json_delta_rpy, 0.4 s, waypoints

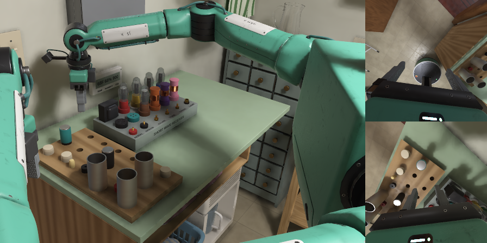R 727 -396 1059, 0 0 -100, 29 -96 0, 46. L 622 135 1165, 0 0 -100, 0 -100 0, 110. Base. Camera 310 555 1572, 9 -87 -49, -99 -14 6

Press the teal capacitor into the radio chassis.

{"right": {"position": {"x": 51.1, "y": 22.9, "z": -35.1}, "rotation": {"roll": 0.0, "pitch": -0.4, "yaw": 0.0}}, "left": {"position": {"x": 0.2, "y": 0.3, "z": -0.2}}}
